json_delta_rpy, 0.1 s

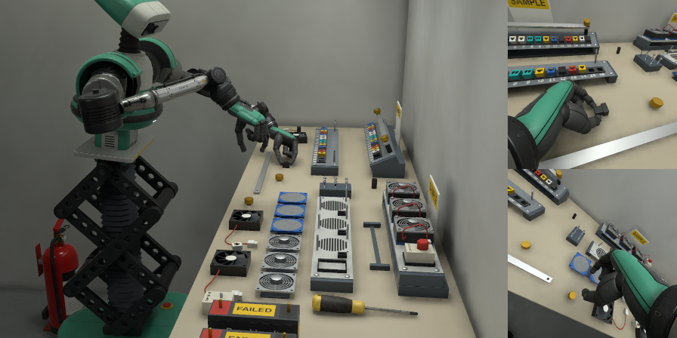R 463 -267 1023, 1 0 -100, 100 -1 1, 22, tips 15 21 124, 15 73 125, 6 43 74, -10 40 66, -21 39 59. L 537 85 874, 4 -64 -77, -100 -4 -1, 7, tips 16 -31 124, 16 -62 126, 7 -45 63, -10 -43 56, -22 -41 51. Base. Camera 651 -1946 1509, -11 95 -31, 99 11 -1

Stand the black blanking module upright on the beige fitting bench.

{"left": {"grip": 0.24, "thumb": {"thumb_x": -0.9, "thumb_y": 4.4, "thumb_z": 0.0}, "index": {"index_x": -0.8, "index_y": -1.5, "index_z": 0.0}, "middle": {"middle_x": 0.0, "middle_y": 0.0, "middle_z": 2.0}, "ring": {"ring_x": 0.0, "ring_y": 1.0, "ring_z": 1.0}, "little": {"little_x": 1.0, "little_y": 1.0, "little_z": 3.0}}}
